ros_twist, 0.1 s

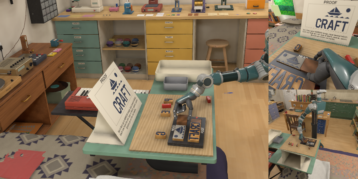R 359 -454 910, 38 39 -84, 70 -72 -1, 29, tips 15 17 124, 15 76 125, 6 45 63, -10 43 56, -22 41 51. Base. Camera 1283 646 1762, -46 -78 -43, -84 53 -6

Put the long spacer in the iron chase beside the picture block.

twist: {linear: {x: 0.001, y: -0.006, z: 0.002}, angular: {x: -0.04, y: 0.01, z: -0.04}}
gripper: {position: 0.014}
thumb: {thumb_x: 0.000, thumb_y: 0.000, thumb_z: 0.000}
index: {index_x: 0.000, index_y: 0.000, index_z: 0.000}
middle: {middle_x: 0.000, middle_y: 0.000, middle_z: 0.000}
ring: {ring_x: 0.000, ring_y: 0.000, ring_z: 0.000}
little: {little_x: 0.000, little_y: 0.000, little_z: 0.000}
cmd_vel: {linear: {x: 0.000, y: 0.000}, angular: {z: 0.00}}
